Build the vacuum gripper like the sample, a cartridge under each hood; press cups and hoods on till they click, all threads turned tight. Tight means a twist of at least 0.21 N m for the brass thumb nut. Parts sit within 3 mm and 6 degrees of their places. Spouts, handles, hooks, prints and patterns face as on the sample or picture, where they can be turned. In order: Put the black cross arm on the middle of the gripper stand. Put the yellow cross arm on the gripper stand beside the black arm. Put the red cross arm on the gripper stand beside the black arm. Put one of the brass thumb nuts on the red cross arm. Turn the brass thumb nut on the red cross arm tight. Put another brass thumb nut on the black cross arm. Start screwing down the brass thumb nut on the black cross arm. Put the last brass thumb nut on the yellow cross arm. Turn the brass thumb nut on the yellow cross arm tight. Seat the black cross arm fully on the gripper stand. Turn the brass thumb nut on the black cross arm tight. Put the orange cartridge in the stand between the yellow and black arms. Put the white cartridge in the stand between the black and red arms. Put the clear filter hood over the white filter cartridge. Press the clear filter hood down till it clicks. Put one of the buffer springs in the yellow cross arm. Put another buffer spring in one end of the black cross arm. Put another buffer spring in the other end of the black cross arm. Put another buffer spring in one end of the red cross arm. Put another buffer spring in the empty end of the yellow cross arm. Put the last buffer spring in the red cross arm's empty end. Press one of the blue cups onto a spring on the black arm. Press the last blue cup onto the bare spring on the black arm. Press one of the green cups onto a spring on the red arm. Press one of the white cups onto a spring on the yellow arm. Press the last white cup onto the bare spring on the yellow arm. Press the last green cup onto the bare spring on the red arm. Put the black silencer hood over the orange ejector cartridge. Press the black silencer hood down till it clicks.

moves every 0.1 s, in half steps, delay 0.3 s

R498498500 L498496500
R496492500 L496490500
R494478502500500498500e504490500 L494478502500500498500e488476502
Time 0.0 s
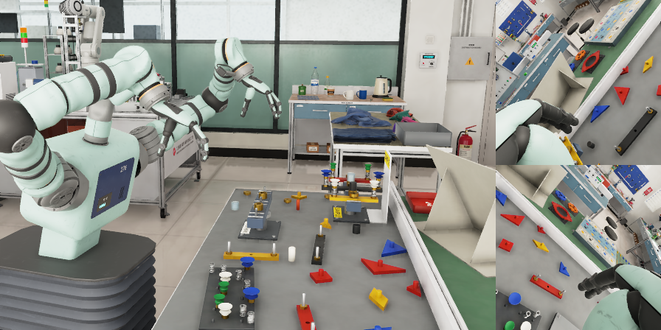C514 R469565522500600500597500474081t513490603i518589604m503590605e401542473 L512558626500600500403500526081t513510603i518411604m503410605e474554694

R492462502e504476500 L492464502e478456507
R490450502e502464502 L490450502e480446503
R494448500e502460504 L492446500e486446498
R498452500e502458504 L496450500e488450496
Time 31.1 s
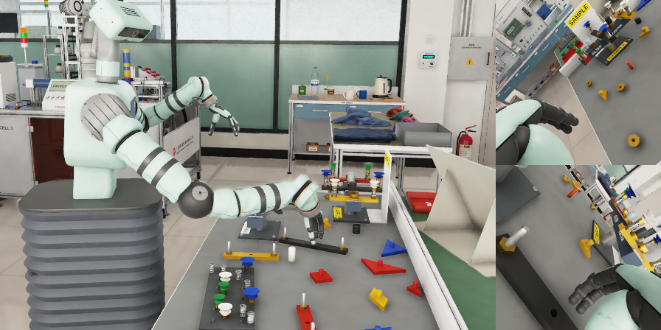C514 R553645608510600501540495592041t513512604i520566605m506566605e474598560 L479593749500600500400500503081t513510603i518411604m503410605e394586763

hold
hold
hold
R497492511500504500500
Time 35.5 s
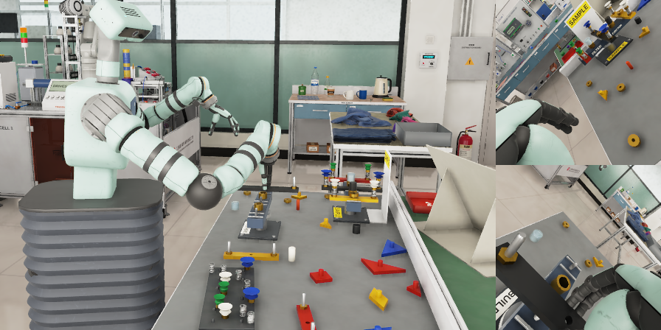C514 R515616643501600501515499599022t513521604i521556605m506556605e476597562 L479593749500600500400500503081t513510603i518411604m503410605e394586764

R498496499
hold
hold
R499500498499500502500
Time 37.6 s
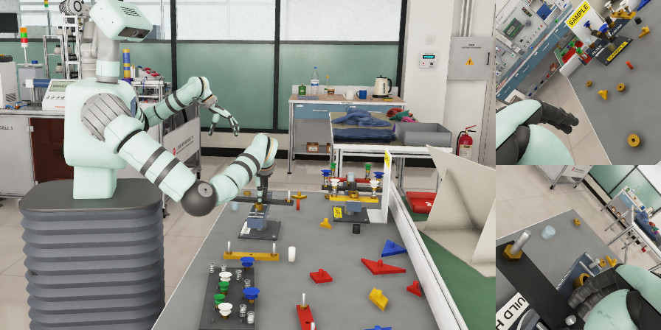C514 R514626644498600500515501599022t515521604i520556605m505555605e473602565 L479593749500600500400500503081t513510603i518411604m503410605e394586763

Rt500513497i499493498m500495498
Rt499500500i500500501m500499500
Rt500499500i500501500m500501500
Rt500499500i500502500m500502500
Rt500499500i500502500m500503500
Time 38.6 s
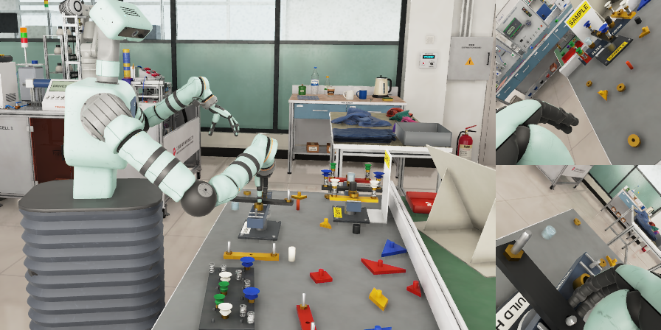C514 R514625644498600500515501599029t515517604i519560606m505559605e473601565 L479593749500600500400500503081t513510603i518411604m503410605e394586764

R489450422500496500500
R487474402500496500500t499499500e477492425
R485494394500496500500e462502424
R485508396500494500500e455504426
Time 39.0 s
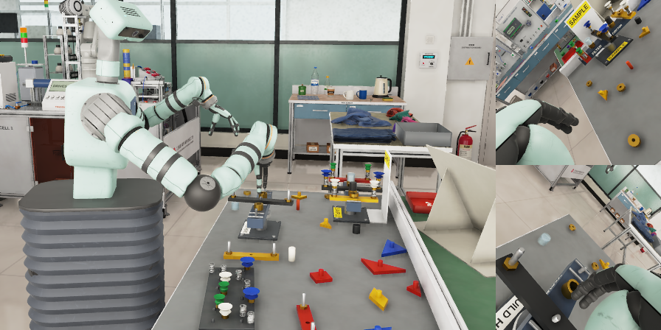C514 R513614639498600500514501599054t514506605i519572606m505572605e476596559 L479593750500600500400500503081t513510603i518411604m503410605e394586763

R486522398e449506430
R486534400500496500500e444510438
R486546406500496500500e441516449
R489556414498496501500e440520462
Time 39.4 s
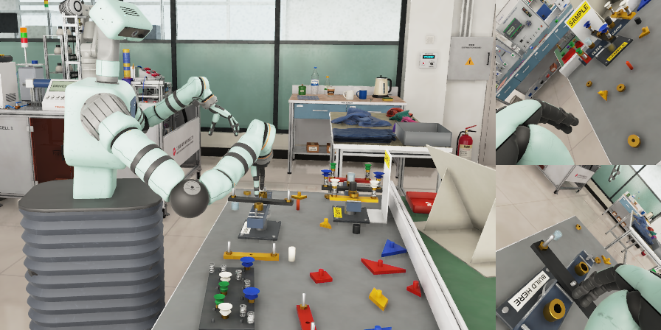C514 R510613614499600500511500599056t513505605i519573606m505574605e465596538 L479593749500600500400500503081t513510603i518411604m503410605e394586763

R490570432498496501500e446528481
R491576450499496498500
R494562473
R497538490498498501500
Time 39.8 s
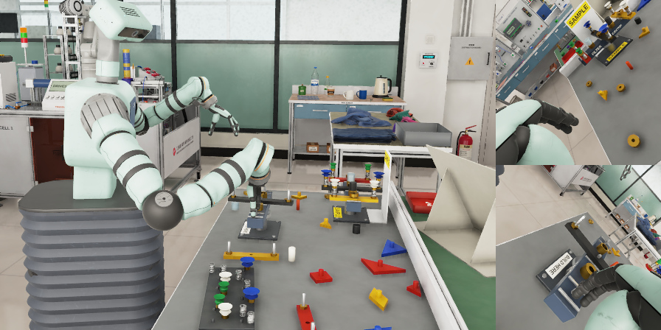C514 R508624595499600500508500600056t513505605i519573606m505574605e452601529 L479593749500600500400500503081t513510603i518411604m503410605e394586763

R499518496
hold
hold
hold
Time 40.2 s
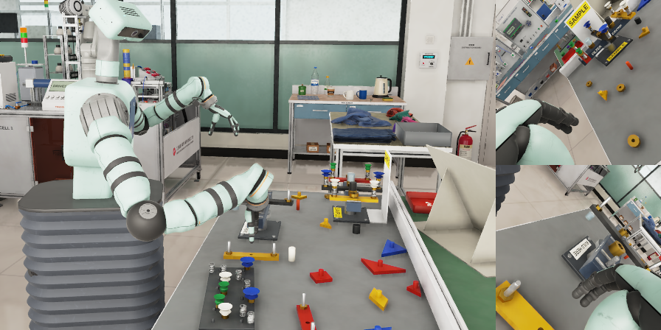C514 R507636590500600500506500600056t513505605i519573606m505574605e447605530 L479593749500600500400500503081t513510603i518411604m503410605e394586763

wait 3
R499498502
hold
hold
R499496498
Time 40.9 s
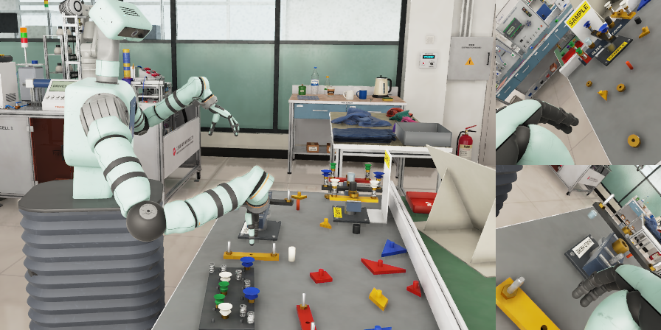C514 R507637590500600500506500600056t513505605i519573606m505574605e447605530 L479593749500600500400500503081t513510603i518411604m503410605e394586763

R499500498t500503500i501499500m501497500
R498514499t500505500i501497500m501495500
R496530501
R496540501t500504500i500497500m500495500
R496540499501502498500t500504500i500496500m500495500
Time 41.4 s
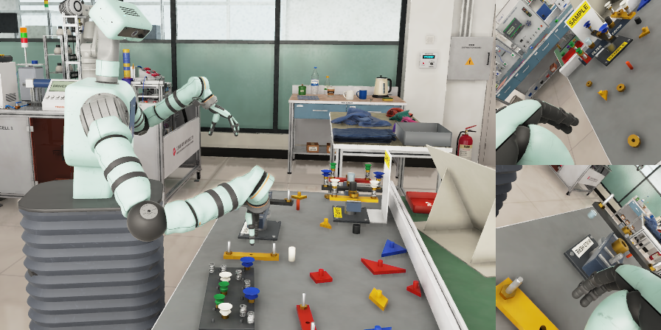C514 R507637590500600500506500600054t513506605i520573606m505573605e447605531 L479593749500600500400500503081t513510603i518411604m503410605e394586763

R498534499t500504500m500495500e486522517
R498526499t500504500i500496500m500495500e492516515
R498512501t500504500i500495500m500495500e498508509
Rt500504500i500494500m500495500
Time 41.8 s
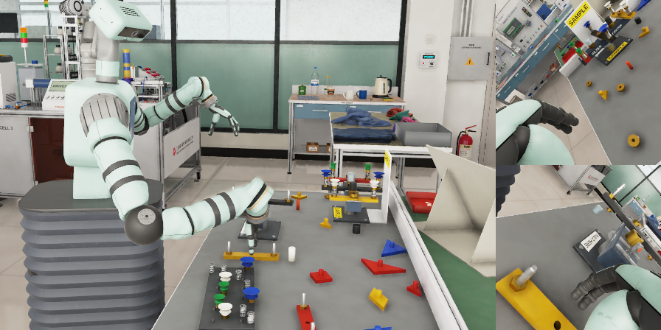C514 R507645590500600500506500600046t513510605i520570606m506567605e445609533 L479593749500600500400500503081t513510603i518411604m503410605e394586763

Rt500504500i500494500m500495500
Rt500504500i500494500m500495500
Rt500504500i500493500m500495500
Rt500504500i500493500m500495500
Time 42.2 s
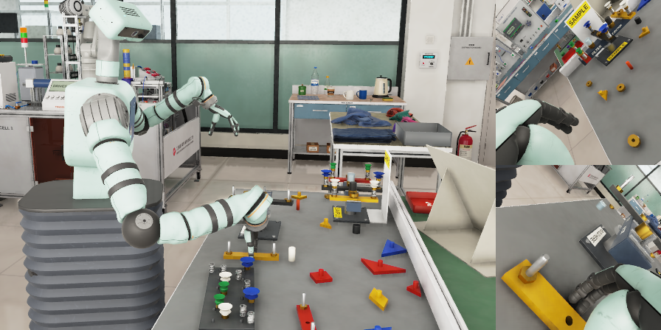C514 R507649590500600500506500600036t513515605i520564606m506561605e443611535 L479593749500600500400500503081t513510603i518411604m503410605e394586764

Rt500505500i500493500m500499500
Rt500501499i500498499m500499499
Rt501511497i499495498m499495498
R499494498t502521494i498491497m499490496
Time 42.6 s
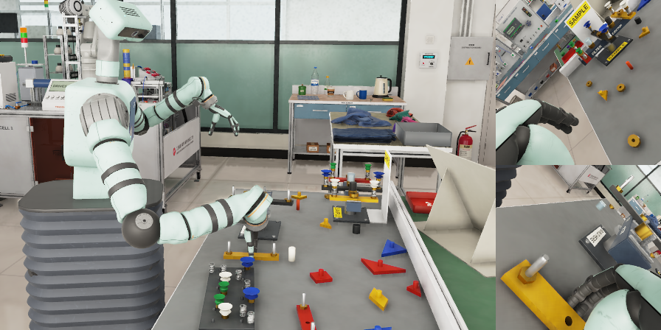C514 R507649590500600500506500600026t513518605i520556606m506556606e443611535 L479593749500600500400500503081t513510603i518411604m503410605e394586764

R498480499t502527491i498487496m499487495
R498462499
R499436502500502500500i498486495
R500412508
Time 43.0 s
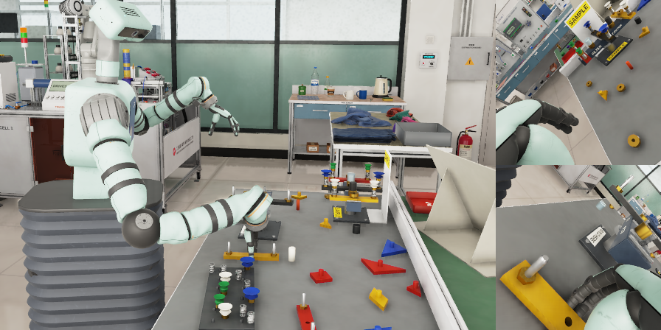C514 R507648590500600500507500600023t513520604i520556605m505555605e444610534 L479593749500600500400500503081t513510603i518411604m503410605e394586764

R502406520500504500500e536464487
R502408535502506501500e542468500
R505418551e550472512
R505432565502504499500
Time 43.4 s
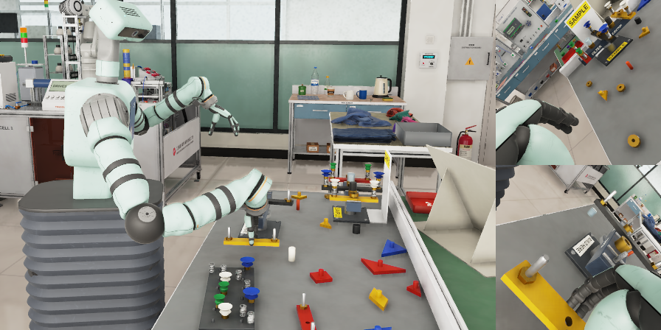C514 R507634592501600500508500600022t513520604i520555605m505555605e449603530 L479593749500600500400500503081t513510603i518411604m503410605e394586764

R508452575502504499500
R508472575502504499500
R506494555
R500510529502502499500
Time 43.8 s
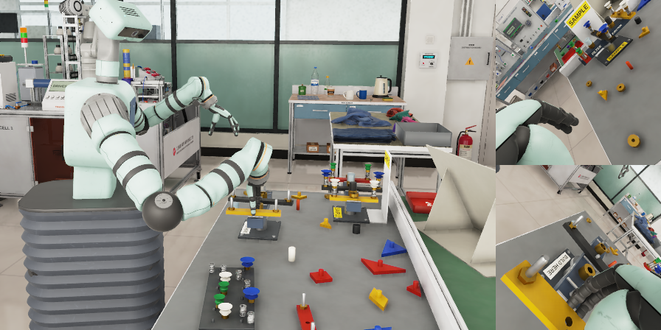C514 R509618604500600501512499599022t513520604i520555605m505555605e460598535 L479593749500600500400500503081t513510603i518411604m503410605e394586764

R498508509
R498500499
hold
hold
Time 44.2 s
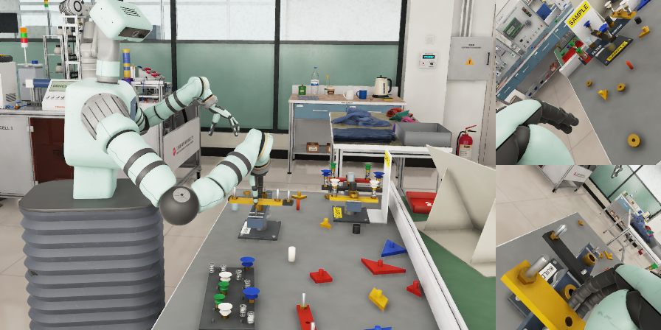C514 R510618615500600501514499599022t513520604i520555605m505555605e464599540 L479593749500600500400500503081t513510603i518411604m503410605e394586764

R500498500
R500502500498500501500
R500504500496500501500
R498506501
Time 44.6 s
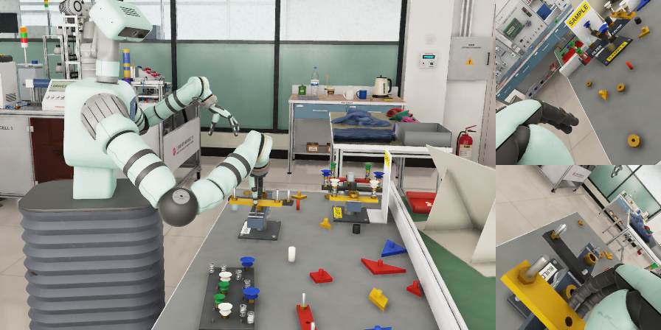C514 R510618615500600502514498599022t513520604i520555605m505555605e464600540 L479593749500600500400500503081t513510603i518411604m503410605e394586764

R498506501
R498508499
R499508498e494510508
R499506498e496510507
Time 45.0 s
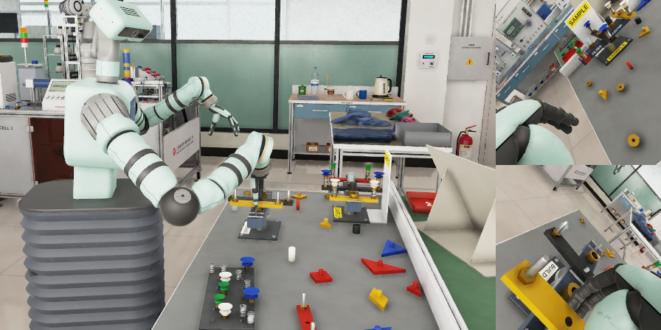C514 R510620615500600500514500599022t513520604i520555605m505555605e464600541 L479593749500600500400500503081t513510603i518411604m503410605e394586764

R498506499
R498508499
R498508499
R498508499
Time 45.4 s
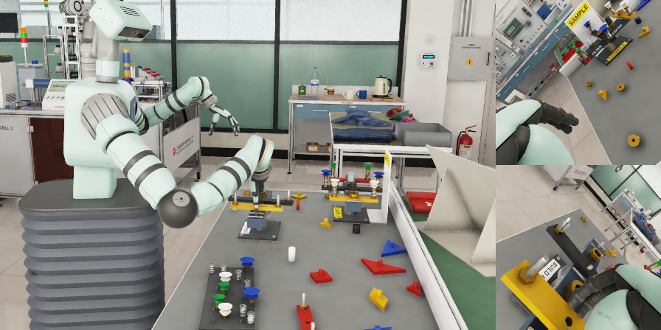C514 R510622615500600500514500599022t513520604i520555605m505555605e463602542 L479593749500600500400500503081t513510603i518411604m503410605e394586764

R498506499
R498506499
R498506499
hold
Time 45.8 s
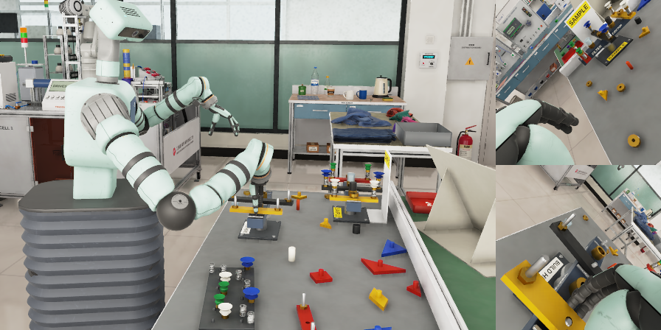C514 R510625615500600500514500599022t513520604i520555605m505555605e462603542 L479593749500600500400500503081t513510603i518411604m503410605e394586764

hold
Rt501520494i499490497m500491496
R499496498t500507499i500497499m500497499
Rt500499500i500501500m500501500
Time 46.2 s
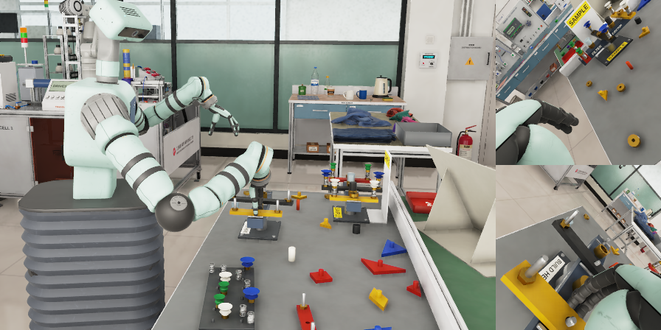C514 R510626615500600500514500599022t513520604i520555605m505555605e461604542 L479593749500600500400500503081t513510603i518411604m503410605e394586764

Rt500499500i500501500
Rt500499500i500502500m500502500
R498492499t500498500i500502500m500502500
R498478499t500495500i500506500m500506500
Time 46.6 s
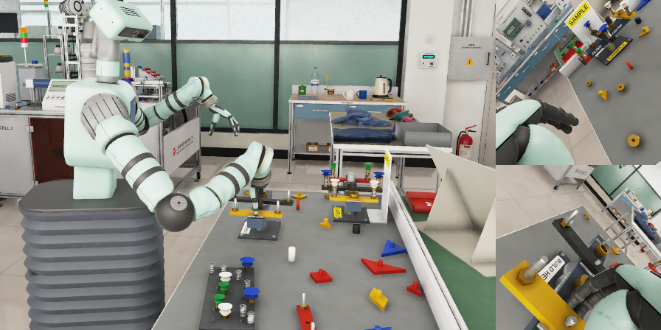C514 R510626615500600500514500599025t512518605i520556605m505556605e461604542 L479593749500600500400500503081t513510603i518411604m503410605e394586764

R500460494500502500500t500491500i500511500m500511500
R506450465500514500500t500488500i500515500m500515500
R513452431500526500500e488474453
R518470409500532500500e470482449
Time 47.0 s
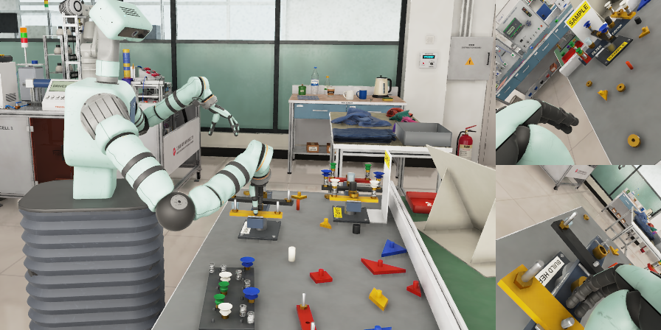C514 R510623615500600500514500599032t512515605i520560605m505560605e463601541 L479593749500600500400500503081t513510603i518411604m503410605e394586764

R521488397500534500500e459488448
R522500393500536500500e454492451
R523506395500536500500e453494456
R523510397498534501500e455494463
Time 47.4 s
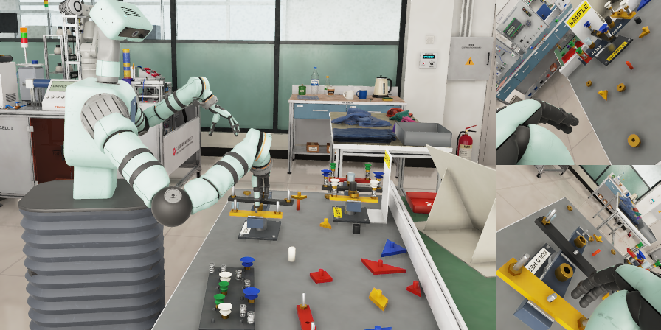C514 R514615600500600500533500594055t512505605i520573605m505573605e457597530 L479593749500600500400500503081t513510603i518411604m503410605e394586763

R523512397498534499500e457496469
R523514395499536498500e459498475
R521516396500536500500e465498479
R521516396498536501500e473498485
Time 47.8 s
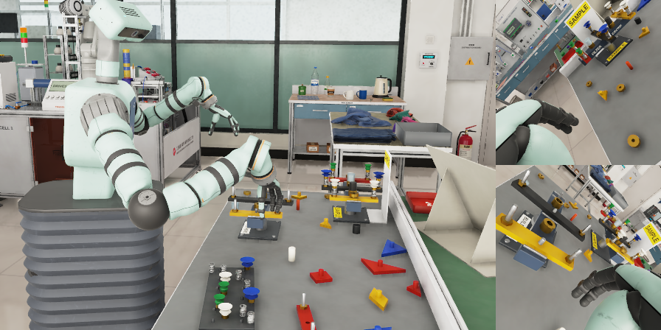C514 R519617576500600500557500582056t512504605i520573605m505574605e447595521 L479593749500600500400500503081t513510603i518411604m503410605e394586764

R523518397498536499500
R523520397498536499500
R522522399500536500500
R522522399500536500500
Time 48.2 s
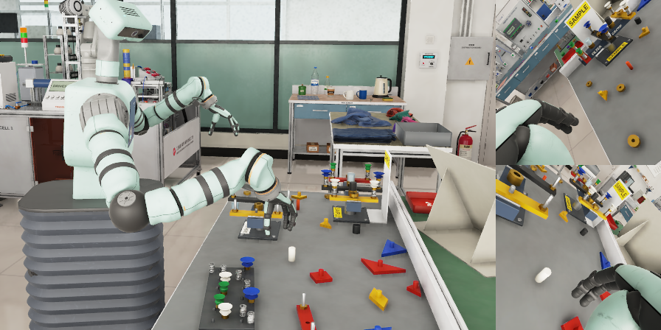C514 R524621553500600500577500563056t512504605i520573605m505574605e440595517 L479593749500600500400500503081t513510603i518411604m503410605e394586763

R522524399498536499500e501504504
R522524399498536499500e508506506
R522528399498536501500e514502506
R523530403498534501500
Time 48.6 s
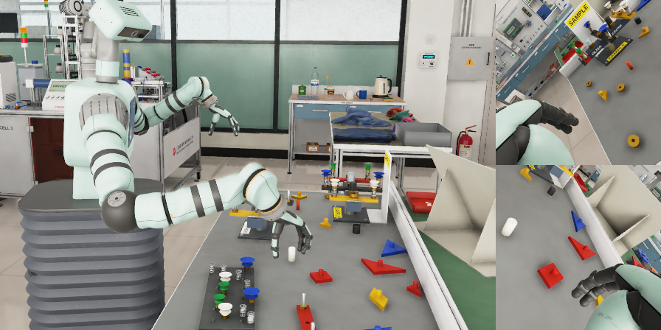C514 R530626531500600501592500540056t512504605i520573605m505574605e438595516 L479593749500600500400500503081t513510603i518411604m503410605e394586763

R520530413498532499500
R514526437498524499500
R508520464498516499500
R504510484
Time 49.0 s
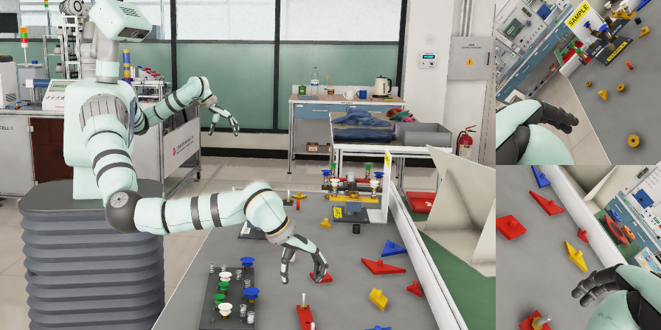C514 R535632509499600501599500515056t512504605i520573605m505574605e442594517 L479593749500600500400500503081t513510603i518411604m503410605e394586764

hold
R499498502500500500500
hold
R498500501t500503500i500497500m500497500
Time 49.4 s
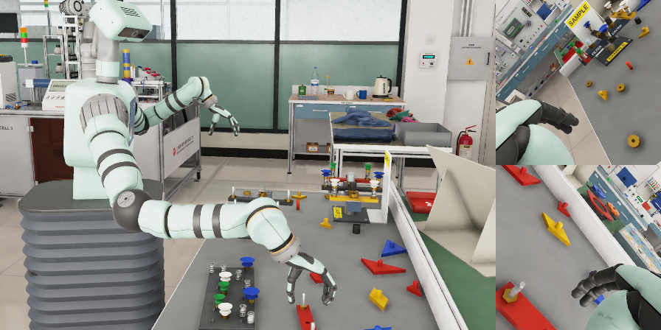C514 R536637501500600500600500505056t512504605i520573605m505574605e443594518 L479593749500600500400500503081t513510603i518411604m503410605e394586764

R498514501t500505500i500495500m500495500
R498530501
R499538498t500504500i500495500m500495500
R500540500t500504500i500495500m500495500
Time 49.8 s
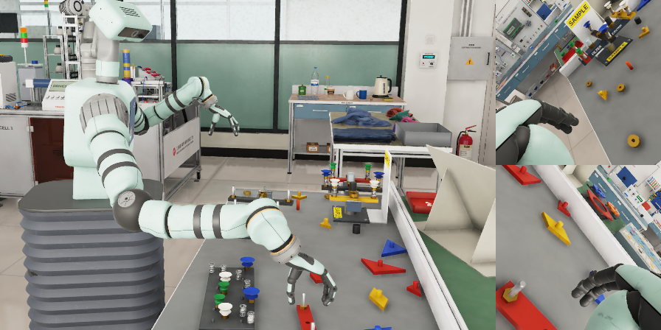C514 R536637501500600500600500505054t512505605i520572605m505572605e444595519 L479593749500600500400500503081t513510603i518411604m503410605e394586764

R498534501t500504500i500495500m500495500
R496524501t500504500i500495500m500495500
R498512501t500504500i500495500m500495500
Rt500504500i500495500m500495500
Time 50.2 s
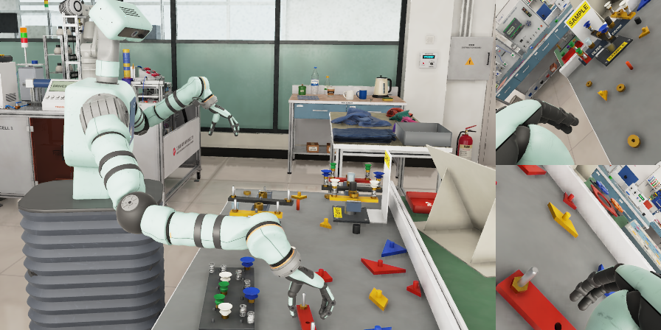C514 R536646501500600500600500505043t512510605i520566605m505566605e445598522 L479593749500600500400500503081t513510603i518411604m503410605e394586764

Rt500504500i500495500m500495500
Rt500505500i500495500m500495500
R498496499t500505500i500495500m500495500
Rt500505500i500495500m500495500
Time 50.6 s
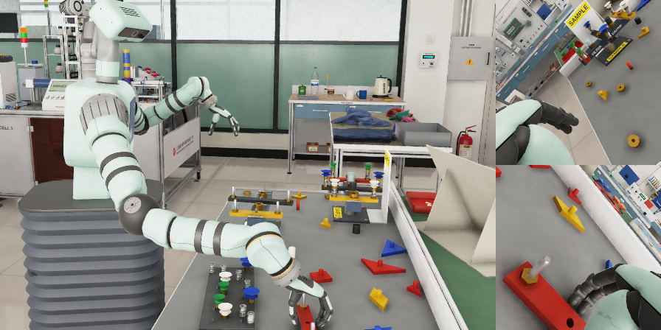C514 R536649501500600500600500505034t513514605i520561605m505561605e445598522 L479593749500600500400500503081t513510603i518411604m503410605e394586764

Rt500502500i499499500m500499500
Rt501510498i499496499m500496498
Rt502520494i498491497m500492496
R498494501t503527491i498487496m499488495
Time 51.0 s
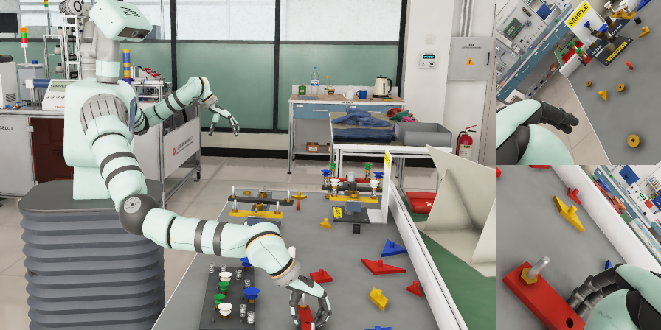C514 R536649501500600500600500505025t513518605i521556606m505556606e445598522 L479593749500600500400500503081t513510603i518411604m503410605e394586764

R498478501t502525491
R497456505t502525491i498486495m499487495
R494434523500492500500
R493418546500482500500
R491422567500478500500
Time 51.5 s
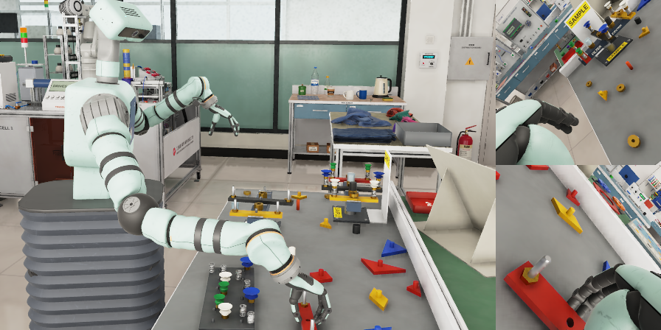C514 R536645501500600500600500505022t513521604i520556605m505556605e444597521 L479593749500600500400500503081t513510603i518411604m503410605e394586764

R489436583502478499500
R490448591502478499500
R490454597502478499500e501502502
R488458600502476499500
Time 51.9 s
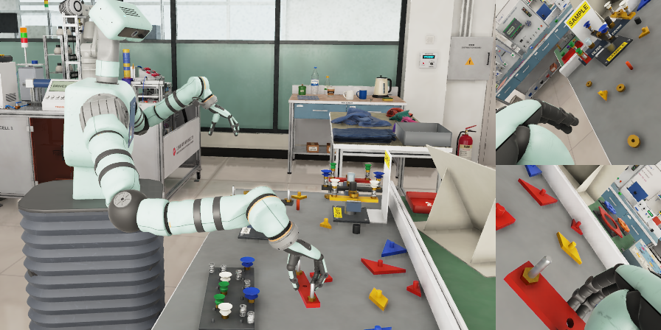C514 R535630515500600500598500519022t513520604i519555605m505555605e440594517 L479593749500600500400500503081t513510603i518411604m503410605e394586764

R488462600502476499500
R489464602502476501500
R487466602502478501500
R487468602502478499500e526502515
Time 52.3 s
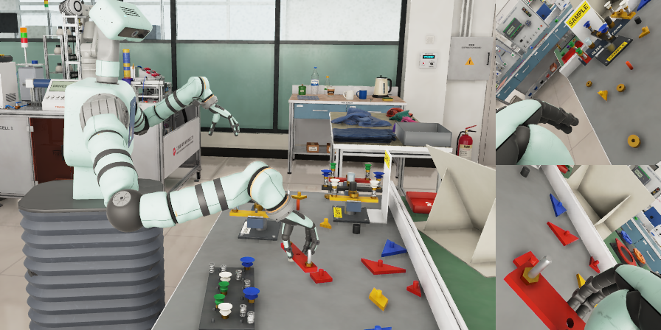C514 R533621536501600500593500536022t513520604i519555605m505555605e441594517 L479593749500600500400500503081t513510603i518411604m503410605e394586764

R488472604502476499500e532506522
R488472604502476499500e537502524
R487474602502478499500e539500526
R487476602502478499500e543500531
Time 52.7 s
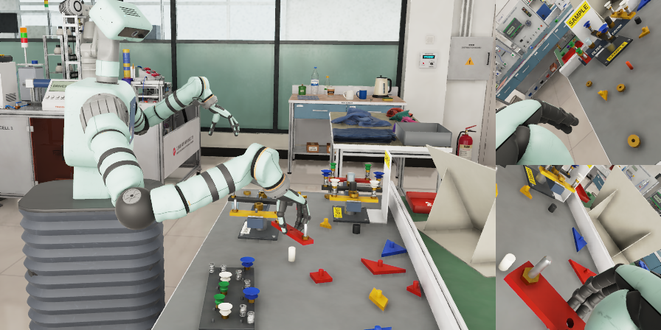C514 R530616558500600500586500551022t513520604i519555605m505555605e446594520 L479593749500600500400500503081t513510603i518411604m503410605e394586764

R488478604502476499500t501525491i499487496e546502536
R487478602502476499500e548502540
R487480602502478499500e549502546
R488482604502478499500e549500550
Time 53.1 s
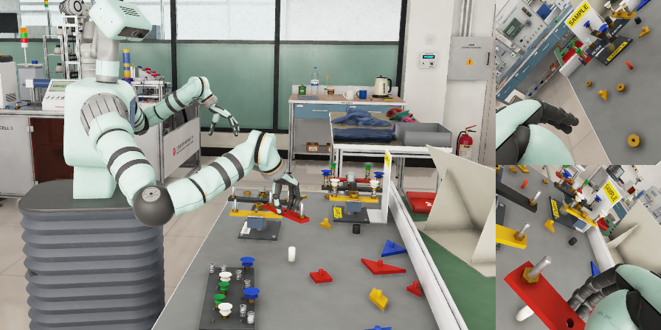C514 R528611581501600500576499565022t513520604i519555605m505555605e455594526 L479593749500600500400500503081t513510603i518411604m503410605e394586763

R487484602500478500500e548500556
R486484600502478499500e546500561
R486486600502478499500e542500564
R487488602502478499500e540498569
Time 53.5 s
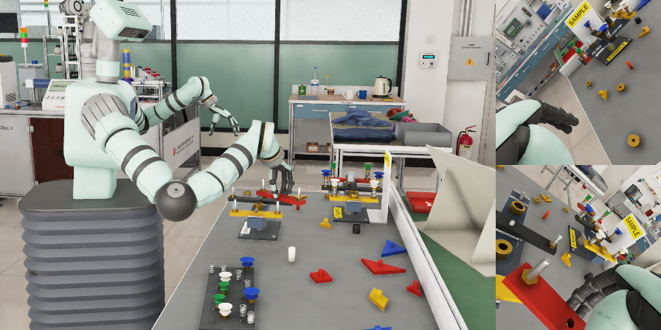C514 R525608604500600500564500577022t512520604i520555605m505555605e466594537 L479593749500600500400500503081t513510603i518411604m503410605e394586764

R487490602502478499500e537498574
R489492602502478499500e534498578
R489496602502476499500e528496579
R486498600502476499500e522496581
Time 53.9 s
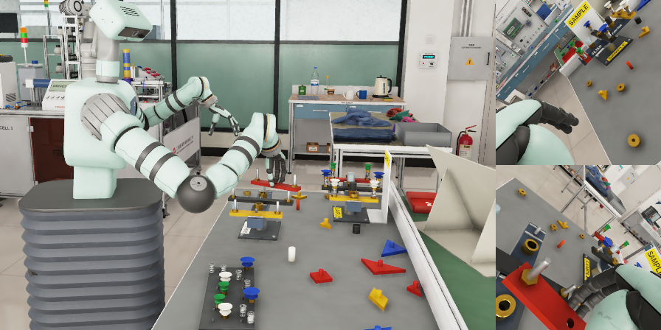C514 R523606624500600501552499586022t512520604i520555605m505555605e473594548 L479593749500600500400500503081t513510603i518411604m503410605e394586763

R486502600502478499500
R486508600502478499500
R488514598501478498500
R487526589501480498500
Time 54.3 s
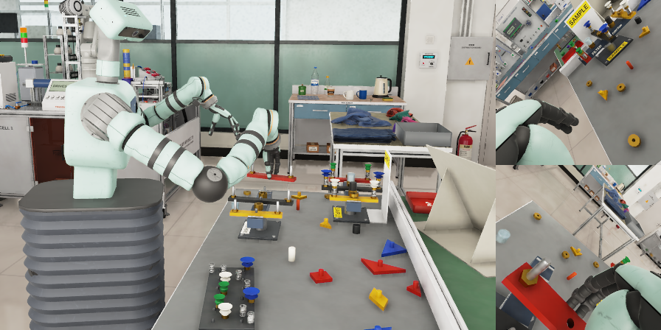C514 R521607651500600501533499594022t511520604i520555605m505555605e480592570 L479593749500600500400500503081t513510603i518411604m503410605e394586764

R490538576502482499500
R494536548502486499500e498492536
R497530518502490499500e504488507
R500516500e504494499
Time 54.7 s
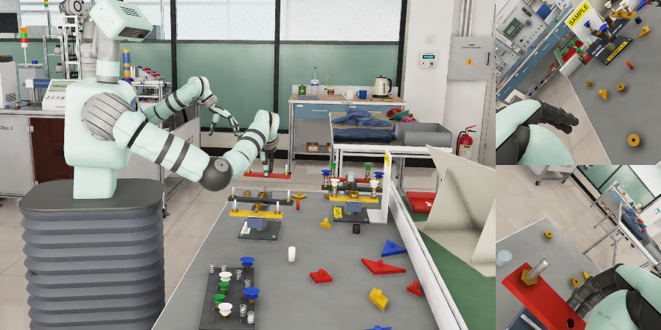C514 R518613671500600501518499598022t511520604i520555605m505555605e481591587 L479593750500600500400500503081t513510603i518411604m503410605e394586764

Rt504525492e502500499
hold
hold
R498496499
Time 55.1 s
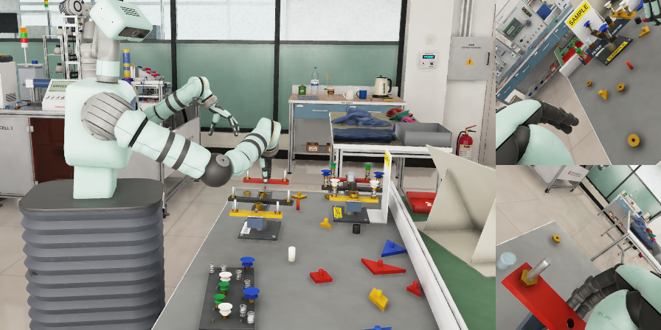C514 R518618674500600502514498599022t511520604i520555605m505555605e481589588 L479593749500600500400500503081t513510603i518411604m503410605e394586764

R495500497499502498500
R493502498
R493504498498502501500
R494504500498504501500
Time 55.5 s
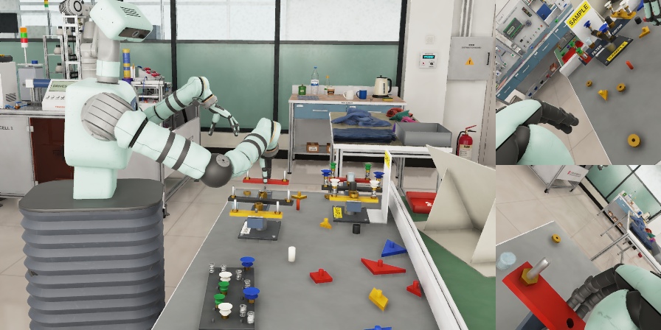C514 R518618674500600502514498599022t512520604i520555605m505555605e482590588 L479593750500600500400500503081t513510603i518411604m503410605e394586764

R496504499
R497506497
R499506496
R499506498
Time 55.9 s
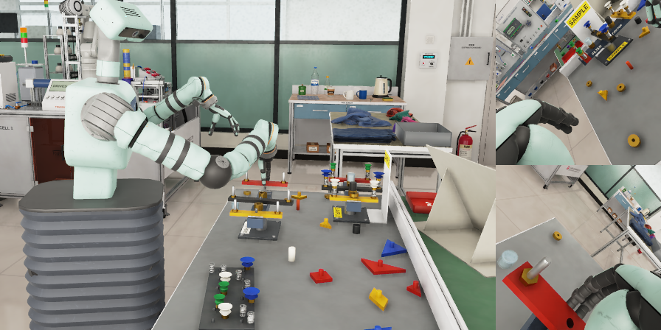C514 R517620674500600500516500599022t512520604i520555605m505555605e481590588 L479593749500600500400500503081t513510603i518411604m503410605e394586764

R498506499
R497506497
R499506496
R499506498
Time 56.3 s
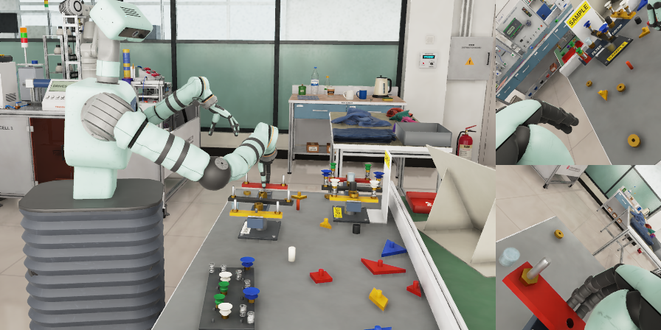C514 R517622674500600500516500599022t512520604i520555605m505555605e480591588 L479593749500600500400500503081t513510603i518411604m503410605e394586764

R498506499
R497506497
R497504497
R498504499
